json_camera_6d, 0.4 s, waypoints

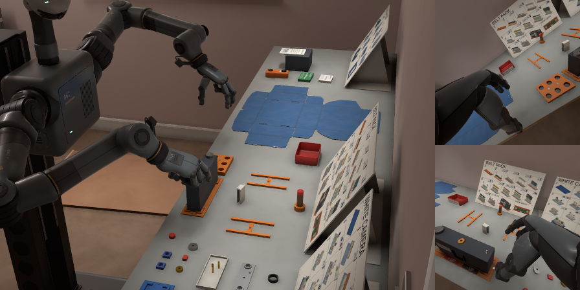R -73 94 1555, 15 60 79, 96 9 -25, 46, tips 17 6 120, 28 93 125, 6 44 75, -13 40 66. L -7 -146 1934, 1 91 41, -96 -11 26, 79, tips 17 2 124, 28 -93 125, 6 -95 124, -13 -40 66. Base. Camera 1789, -3 -88 -47
{"right": {"position": [-0.073, 0.094, 1.555], "rotation": [0.225, -0.796, 0.562, 0.963, 0.094, -0.252], "gripper": 0.046, "thumb": [0.017, 0.006, 0.120], "index": [0.028, 0.093, 0.125], "middle": [0.006, 0.044, 0.075], "ring": [-0.013, 0.040, 0.066]}, "left": {"position": [-0.007, -0.146, 1.934], "rotation": [-0.284, 0.397, -0.873, -0.959, -0.108, 0.263], "gripper": 0.079, "thumb": [0.017, 0.002, 0.124], "index": [0.028, -0.093, 0.125], "middle": [0.006, -0.095, 0.124], "ring": [-0.013, -0.040, 0.066]}, "base": [0.000, 0.000, 0.000]}

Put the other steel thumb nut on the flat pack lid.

{"right": {"position": [-0.069, 0.146, 1.522], "rotation": [0.255, -0.678, 0.689, 0.962, 0.102, -0.255], "gripper": 0.025, "thumb": [0.017, 0.017, 0.108], "index": [0.026, 0.074, 0.110], "middle": [0.006, 0.044, 0.075], "ring": [-0.013, 0.041, 0.066]}, "left": {"position": [-0.010, -0.095, 1.855], "rotation": [-0.281, 0.220, -0.934, -0.959, -0.104, 0.264], "gripper": 0.057, "thumb": [0.018, -0.016, 0.124], "index": [0.027, -0.082, 0.125], "middle": [0.006, -0.082, 0.124], "ring": [-0.013, -0.040, 0.065]}, "base": [0.000, 0.000, 0.000]}
